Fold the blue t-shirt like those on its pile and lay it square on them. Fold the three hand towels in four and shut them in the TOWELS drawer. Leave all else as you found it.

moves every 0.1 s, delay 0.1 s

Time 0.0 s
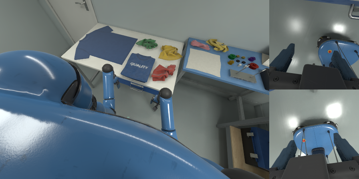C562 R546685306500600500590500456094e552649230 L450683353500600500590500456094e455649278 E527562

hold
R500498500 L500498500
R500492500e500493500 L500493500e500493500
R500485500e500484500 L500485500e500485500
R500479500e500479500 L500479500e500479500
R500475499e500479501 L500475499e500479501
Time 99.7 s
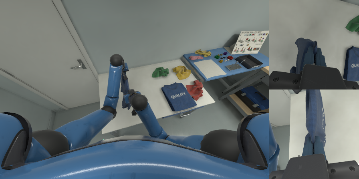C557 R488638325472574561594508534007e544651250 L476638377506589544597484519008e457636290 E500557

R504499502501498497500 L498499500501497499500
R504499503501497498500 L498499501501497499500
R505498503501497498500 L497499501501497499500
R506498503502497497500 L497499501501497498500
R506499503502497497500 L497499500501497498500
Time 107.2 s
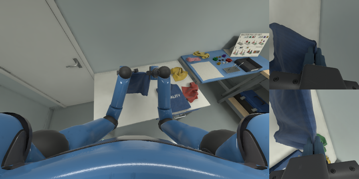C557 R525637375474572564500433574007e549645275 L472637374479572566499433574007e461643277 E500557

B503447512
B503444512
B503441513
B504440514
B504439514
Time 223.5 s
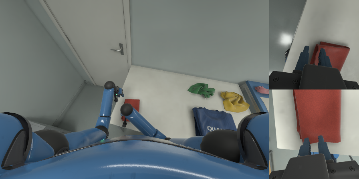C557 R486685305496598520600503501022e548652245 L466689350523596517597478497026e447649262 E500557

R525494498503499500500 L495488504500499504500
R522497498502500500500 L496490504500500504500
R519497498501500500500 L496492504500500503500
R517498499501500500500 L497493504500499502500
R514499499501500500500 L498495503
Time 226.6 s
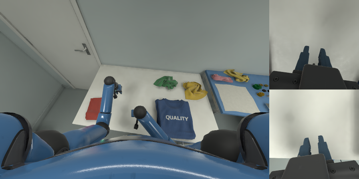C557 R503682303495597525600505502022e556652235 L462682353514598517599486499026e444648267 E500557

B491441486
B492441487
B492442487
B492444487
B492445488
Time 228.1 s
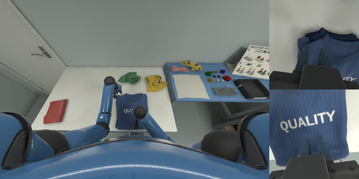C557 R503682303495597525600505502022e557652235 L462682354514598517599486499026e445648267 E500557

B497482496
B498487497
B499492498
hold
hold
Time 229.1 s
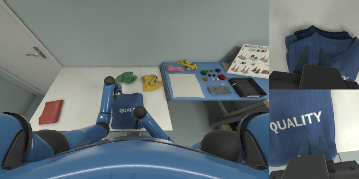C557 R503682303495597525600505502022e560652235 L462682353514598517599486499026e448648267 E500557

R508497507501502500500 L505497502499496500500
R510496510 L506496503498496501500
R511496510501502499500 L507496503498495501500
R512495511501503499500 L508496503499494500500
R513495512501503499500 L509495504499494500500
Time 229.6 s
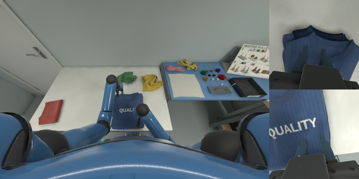C557 R508680308496596527600504499032e559652235 L465680355512598516599487507031e449647270 E500557

R515495514501503499500 L510494504498493501500
R517494516502503499500 L511494505498492501500
R518493518502503499500 L512495505498492501500
R520493520502504499500 L513493506497491500500
R522492523502505499500 L515492507497489500500
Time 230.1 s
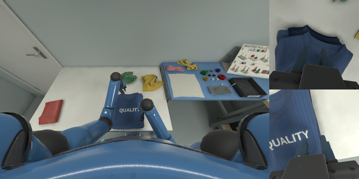C557 R517677317499596529600503493032e556652236 L471677357508599514597489521031e451645274 E500557

R524492526502505499500 L516492507497488501500
R525492528503506499500 L518492507496487501500
R526491530503506498500 L520492508496487501500
R528491533503506498500 L521492509496486501500
R528492534503507498500 L521492509496485501500
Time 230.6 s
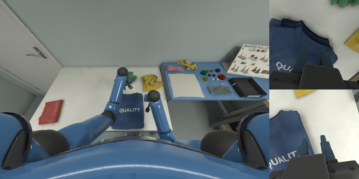C557 R530673332504594533599502483032e552652243 L481673362504600508589493545031e457641283 E500557

R528492536503507498500 L522492509496484501500
R528492538503507498500 L523493509496484501500
R529493539503507499500 L523494510496484501500
R528494539503507499500 L524494510496484499500
R526495540503507498500 L525495510496484496500
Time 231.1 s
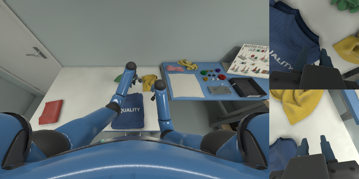C557 R546669353511592537595501470032e550650258 L493669367501600501571499570031e465632293 E500557

R525496540502507498500 L525496510497484494500
R524496539502508499500 L524496510497484494500
R522496538501507500500 L523495510497484494500
R520497537501506500500 L523496509498485493500
R519497536501506499500 L522497508498486494500
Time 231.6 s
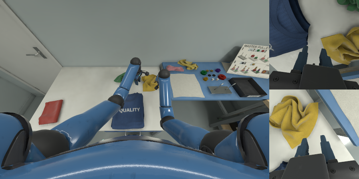C557 R559667375517591537591500458032e551645277 L507667373511599496546498589031e470624302 E500557

R517497534501506499500 L520497508498487494500
R515497532501506500500 L519496508499488494500
R513498530501505500500 L517498507499488495500
R512498527501504499500 L516498507498489496500
R511499524501504499500 L513498506498491496500
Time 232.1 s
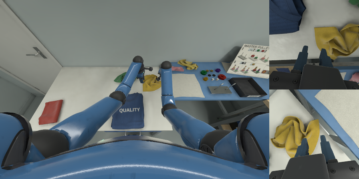C557 R568666393522591536586500448032e554636293 L517666377522597497523498597031e473618305 E500557

R509499522501504500500 L512498505499492496500
R508499520501503500500 L511499504499493497500
R507499518501502500500 L510499504499494498500
R506499515501502500500 L509499504500494498500
R506499514501502500500 L508499504500494498500
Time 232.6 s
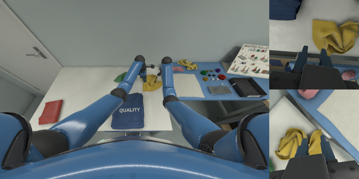C557 R573666404524590536582500443032e555627304 L524666380528596498509499600031e475614308 E500557

R505499512501502500500 L507499503499495498500
R504499511500502500500 L506499502499496498500
R503499506
R501499502 L501499501
hold
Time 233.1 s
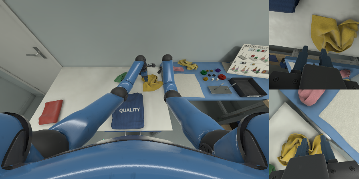C557 R575666409526590535581500441032e556621309 L526666381531595499502500600031e476612309 E500557

hold
L500500499
hold
R500501499 L500502499
R500506499e500508499 L500506500e500508499
R500513500e500515500 L500513500e500515500
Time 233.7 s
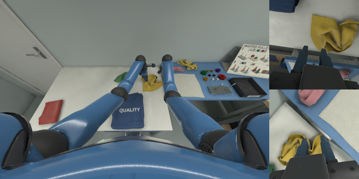C557 R575666409526590535581500441032e556621309 L527666382531595499502500600031e476612309 E500557

R500520500e500520500 L500520500e500521500
R500525501e500522499 L500525500e500522500
R500528500e500523499 L500528500e500523500
R500525500e500523499 L500525500e500522500
R500521499e500522499 L500520500e500522500
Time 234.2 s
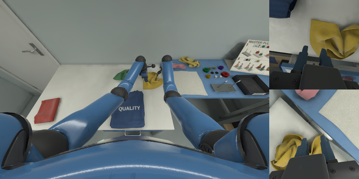C557 R575667409526590535581500441032e556620309 L526667381531595499502500600031e476611309 E500557

R500520499e500521499 L500519500e500522499
R500520500e500521500 L500521499e500522499
R500520500e500521500 L500521499e500522500
R500520500e499521500 L500521500e500521500
R500520500e499521499 L500520500e500521500
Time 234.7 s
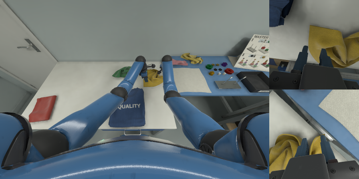C557 R575667410526590535581500441032e556620309 L527667382531595499502500600031e476611309 E500557

R500516500e499521500 L500516500e500521500
R500509499e500516500 L500509500e500517500
hold
hold
R499500500
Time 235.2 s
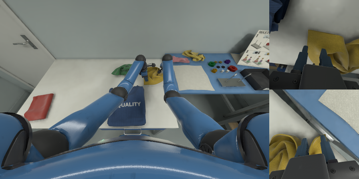C557 R575665409526590535581500441032e556622309 L527665382531595499502500600031e476612309 E500557

hold
hold
R500501499500500500504 L500501500500500500505
R500503498 L500503500
R500504498 L499504500
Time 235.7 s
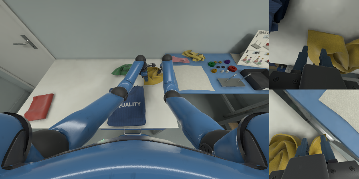C557 R575666409526590535581500441032e556621309 L527666382531595499502500600031e476612309 E500557

R500504498500499500500 L499505500500499501500
R499505497499499500500 L499506500
R499505497499499501500 L500505500
R499505497 L500505501
R500505497 L500505501500500501500
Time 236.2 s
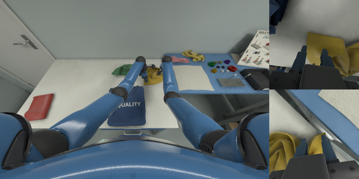C557 R575668408524591535581500442036e556623308 L526668382530595499501500600036e476612309 E500557

R500505497499499500500 L499505500
R499505497 L499505500500499501500
R499505497499499501500 L499506500
R499505497 L500505501
R500505498 L500505501
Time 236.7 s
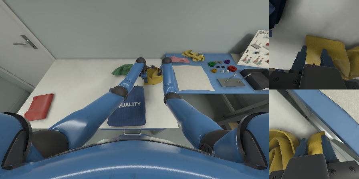C557 R574671407523591534582500443036e556624307 L526672382528596499501500600036e476611310 E500557

R499505498499499500500 L500505501501499501500
R499505497 L500505500
R499504497 L500505500
R499504497499499501500 L499505501
R499505497 L499504501500500501500
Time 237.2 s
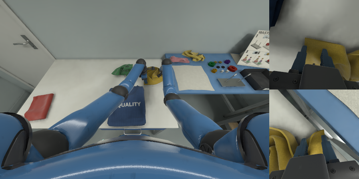C557 R574674405522592533583500444036e556625306 L526675383527596500500500600036e477610310 E500557

R500505498 L499505500
R500505498 L500505500500499500500
R500504497499499501500 L500505500500499500500
R499504497 L499504501
L500502500500500501500
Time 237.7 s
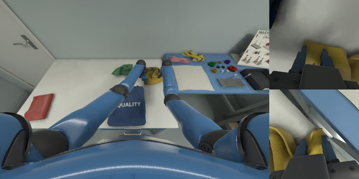C557 R574677404521593532584500445036e557625306 L526677383527596500499500600036e477609311 E500557

L500501500
R500500500
hold
hold
R500501500 L500501500
L501503500
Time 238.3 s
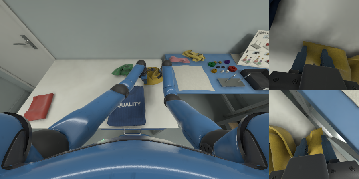C557 R574677404521593532584500445036e557626306 L526678383526597500499500600036e478608311 E500557

R500501500 L501504500
L501504500
R500502501 L501505499
L501505499
hold
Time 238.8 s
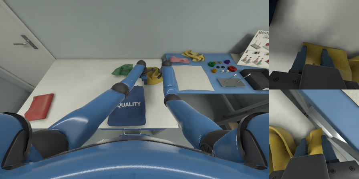C557 R574678404521593532584500445036e557625306 L526679384526597501499500600036e478606313 E500557

R501503500
hold
hold
R501502501500500500497 L500505499500500500497
R501502501500500500508 L500505499499500500508
R501503501
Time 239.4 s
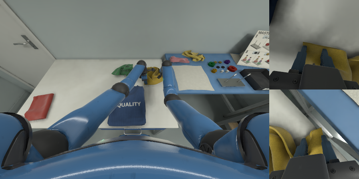C557 R574678405520592532584501446036e557625306 L526679384526597501499499600036e478606313 E500557

hold
L501506499500500500497
R501503500499500499497 L500505499
L500505499
L500505499499500500497
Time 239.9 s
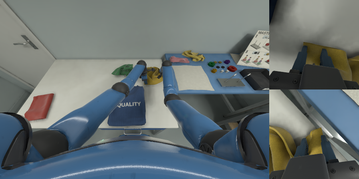C557 R574678405520592532584500446034e557625306 L526679384526597501499499600031e479606313 E500557

R501503500500500500497
R501504500 L500505499500500500497
R501504500499500500497
L500505499499500500497
R501504500499500500497
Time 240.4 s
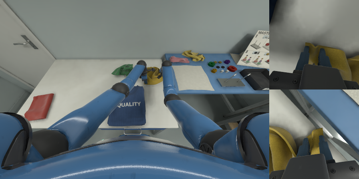C557 R574678405520592532584501446025e557625306 L527679384526597501499499600025e479606313 E500557

L500506499499500500497
R502504500499500499497
L500505499500500500497
R501504501500500500497
L499505499499500500497
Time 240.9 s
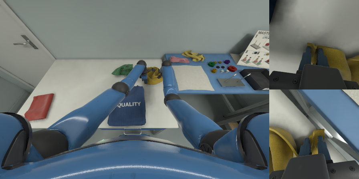C557 R574678405521592532584500446020e557625307 L527679384526597501499499600017e479606313 E500557

R501505500499500500497
L500506499499499500497
R501504500499500499497
L500506499500500500497
R502505500500500500497
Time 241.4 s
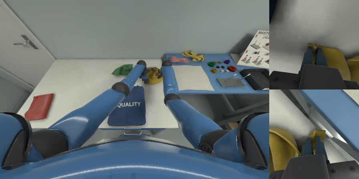C557 R574678405520592532584500446011e557625307 L527679384526596501498500600012e479606313 E500557

L499506499499500500497
R501505500499500500497
hold
R501505501 L500507499
hold
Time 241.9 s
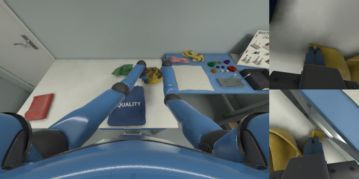C557 R574678405520592532584501446004e557625307 L526679384526596501499499600005e478606313 E500557

L500506499499500500508
R501505501500500500508
hold
hold
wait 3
R501505500499500500492 L500506499500500501492
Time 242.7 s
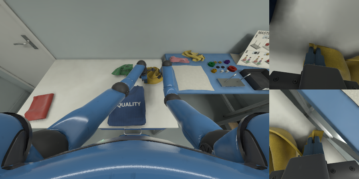C557 R574678405520592533584501446004e557625307 L527679384526596501499500600005e479606313 E500557

hold
L500506499499500500500
hold
R500501499499502500500 L500502499
R500497497499503500500 L500497499499500500497
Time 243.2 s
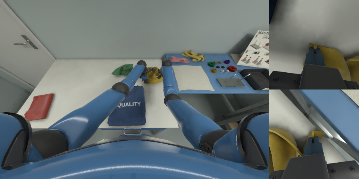C557 R574678405520593532584501446003e557625307 L527679384526597501499499600004e479606313 E500557

R499490496498505500500 L501490500499499501500
R499483494498506500500 L501482500
R498478493498507501500 L501478499500498501500
R498480492498507501500 L501479498
R499484494499505500500 L502483499500499501500
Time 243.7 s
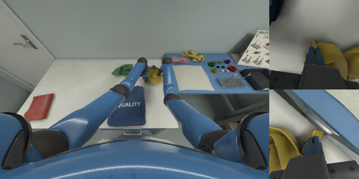C557 R573670401522594527578500437003e556625306 L527671383525597501496500600004e478608311 E500557

R500491496499504500500 L501489500
R500496498
L500499500
hold
L500499500
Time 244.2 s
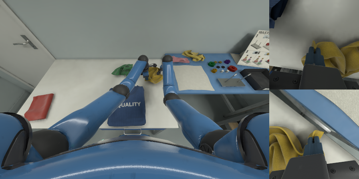C557 R573667400523594525575499434003e556625306 L527667383524597501496500600004e479608310 E500557

hold
hold
R500497500 L500497500
R500493500e500492500 L500493500e500491501
R500487500e500486500 L500488499e500485501
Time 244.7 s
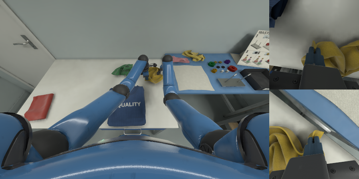C557 R573666400523594525575499434003e556625306 L527666383524597501496500600004e479608311 E500557

R500483499e500482500 L500483499e500481500
R500479499e500480500 L500479499e500480500
R500475500e500478501 L500475500e500478500
R500473500e500478501 L500473499e500479500
R500476500e500479501 L499476499e500479500
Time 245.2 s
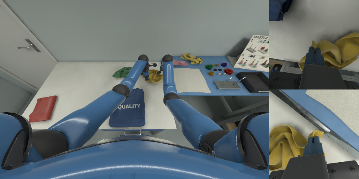C557 R573666400523594525575499434003e556626307 L527666384524597501496500600004e479609311 E500557

R500479500e500479500 L500479499e500478501
R500480500e500479500 L500480500e500477501
R500479499e500479500 L500479500e500478501
R500478499e500479500 L500478500e500478500
R500478500e500479500 L500478499e500478500
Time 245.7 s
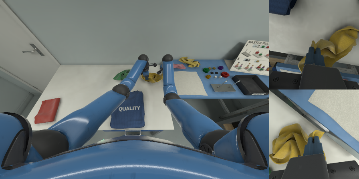C557 R573665400523594525575499434003e556626307 L527666383524597501496500600004e479609311 E500557

R500478500e500479500 L500478499e500478500
R500478499e500479500 L499478499e500478500
R500478499e500478500 L499478500e500477501
R499478500e500478500 L500479500e500477501
R499479500e500479501 L500479500e501478501
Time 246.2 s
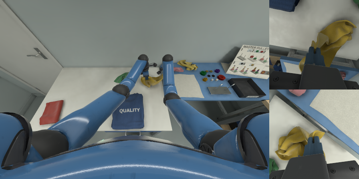C557 R573665400523594525575499434003e556626307 L527666383524597501496500600004e479609311 E500557

R500480500e500480500 L500479499e500479500
R500479500e500479500 L500478499e500479500
R500477499e500479500 L500477499e500478500
R500477499e500479500 L500478500e500478501
R500479499e500479500 L500480500e500478501
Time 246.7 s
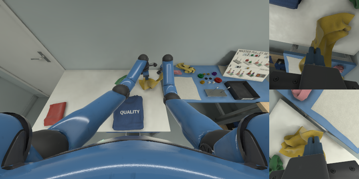C557 R573665400523594525575499434003e556626307 L527665383524597501496500600004e479609310 E500557

R500480500e500479500 L500480500e500478501
R500482500e500479500 L500482499e500479500
R500486500e500482499 L500486499e500480500
R500492499e500489499 L500492499e500487500
R500497499 L500496500
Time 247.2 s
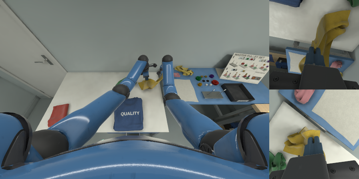C557 R573667400523594525575499434003e556625307 L527667383524597501496500600004e479609311 E500557

R500499500
hold
hold
hold
hold
hold
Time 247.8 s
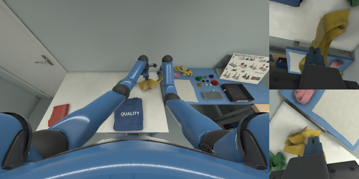C557 R573667400523594525575499434003e556625306 L527667383524597501496500600004e479608310 E500557

R500496498501502501500 L499496499501500500500
R500492497503503502500 L498493499503500500500
R499491495503503502500 L497492498504500500500
R499490495503504502500 L497492498505500500500
R499488495504505502500 L497490498506500500500
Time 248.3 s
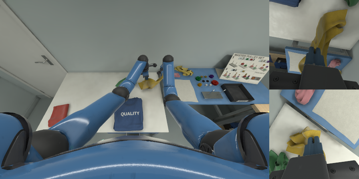C557 R573665399522594527573503432003e556626304 L527665383524597505496496600004e478612308 E500557

R499488494505505503500 L497488498506500500500
R499486494506505504500 L496486498507499500500
R499484494506506504500 L495485497509500500500
R499482492507507504500 L494483498510500500500
R498479491508508505500 L493480498511500500500
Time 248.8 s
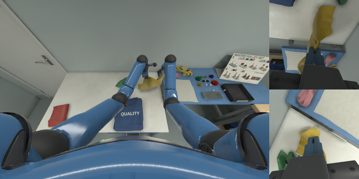C557 R572658396519592534565514426003e556630300 L525658382524595518496483598004e476620302 E500557

R498477490509509505500 L492477498512500500500
R498474490509510505500 L492475497513500500500
R498473489510510506500 L491473497514500500500
R498471489511510507500 L490471497515500501500
R498470489511510508500 L489470497515500501500
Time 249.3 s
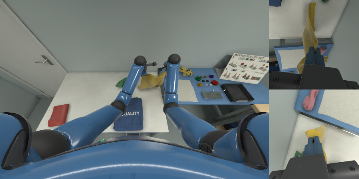C557 R571644391517587547550533420003e557635295 L520646381524589539496461592004e473629294 E500557

R497468490511508508500 L488468496514500500500
R495468489511506508500 L488468496512500500500
R494468489511506508500 L487468496511500501500
R493468490511506509500 L487467496511500501500
R492468491511505508500 L486467497511500501500
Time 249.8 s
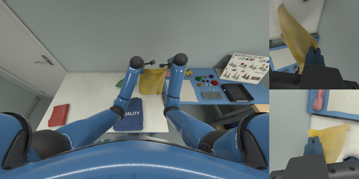C557 R569627385513578562531556423003e557637291 L514628379523577560496439579004e471633289 E500557

R491469491510504508500 L486469497510501501500
R490471492510504508500 L487471496510501501500
R491473493509504507500 L488473496509500500500
R491475493509504506500 L488474497508500500500
R492477494508504505500 L489476498507500501500
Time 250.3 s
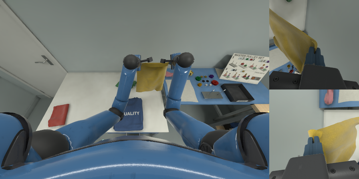C557 R565611380508567574516573433003e557637291 L507612377523565573498426567004e469635288 E500557

R493480494507503505500 L490478498507500501500
R494482495506502504500 L492481498506500500500
R494484496505502504500 L493484498505500500500
R495486497505502504500 L493486498505501500500
R496488497504502503500 L494487499504501500500
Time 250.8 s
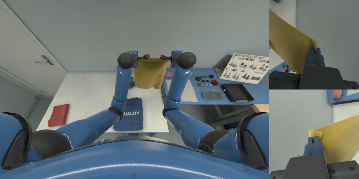C557 R561600377506558582505581442003e555637291 L501601376523556579499419558004e469634289 E500557

R496489497504502503500 L495488499503500500500
R497490497503501502500 L495490499503499501500
R499494498502501501500 L497494499
L499498499501500500500
hold
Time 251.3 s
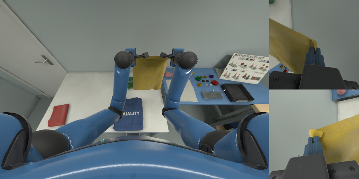C557 R559595376506553585500585447003e554637292 L499595375522552582499416554004e469633290 E500557

hold
L499499500
hold
hold
hold
